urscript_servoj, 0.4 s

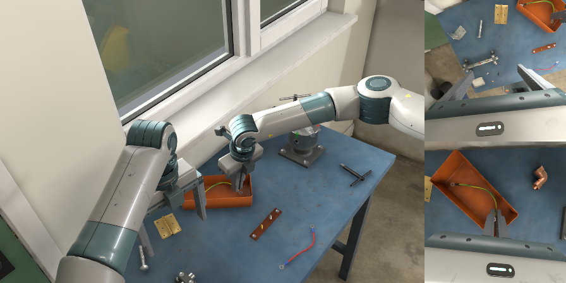R joints 87 8 -97 70 -100 76 -115, 740 9 42, 20 0 -98, -3 -100 0, 6. L joints 106 50 -93 103 102 -97 53, 590 302 244, 0 0 -100, 0 -100 0, 128. Torso joints 659. Camera 129 487 903, 63 -42 -65, -62 -78 -9
servoj([1.5210, 0.1439, -1.7014, 1.2176, -1.7539, 1.3337, -2.0018]) # right
rq_move(244) # right
servoj([1.8526, 0.8762, -1.6153, 1.7901, 1.7830, -1.6976, 0.9247]) # left
rq_move(0) # left
set_torso([0.659])

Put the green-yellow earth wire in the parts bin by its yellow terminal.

servoj([1.4936, 0.1403, -1.7156, 1.2080, -1.7749, 1.3072, -1.9985]) # right
rq_move(243) # right
